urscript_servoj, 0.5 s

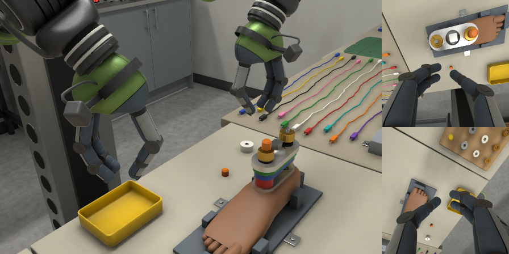R joints 12 3 102 27 -75 136, 530 -270 199, 0 0 -100, -85 -52 0, 17, tips 0 -17 145, 12 16 147, -12 16 147. L joints -15 20 78 38 -98 92, 553 31 189, 2 4 -100, -31 -95 -4, 16, tips 0 17 145, 12 -16 147, -12 -17 147. Torso joints 843. Base. Camera 865 -500 464, -60 65 -47, 75 66 -4
servoj([0.2161, 0.0467, 1.7832, 0.4765, -1.3118, 2.3754]) # right
rq_move(222) # right
set_thumb([0.000, -0.017, 0.145]) # right
set_index([0.012, 0.016, 0.147]) # right
set_middle([-0.012, 0.016, 0.147]) # right
servoj([-0.2624, 0.3451, 1.3669, 0.6616, -1.7141, 1.6095]) # left
rq_move(222) # left
set_thumb([0.000, 0.017, 0.145]) # left
set_index([0.012, -0.016, 0.147]) # left
set_middle([-0.012, -0.017, 0.147]) # left
set_torso([0.843])
set_base([0.000, 0.000, 0.0000])

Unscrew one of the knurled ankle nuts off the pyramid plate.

servoj([0.2168, 0.0440, 1.7874, 0.4770, -1.3129, 2.3753]) # right
rq_move(221) # right
set_thumb([0.000, -0.017, 0.146]) # right
set_index([0.012, 0.017, 0.147]) # right
set_middle([-0.012, 0.017, 0.147]) # right
servoj([-0.2312, 0.5530, 1.0398, 0.6402, -1.7551, 1.3620]) # left
rq_move(221) # left
set_thumb([0.000, 0.018, 0.146]) # left
set_index([0.012, -0.017, 0.147]) # left
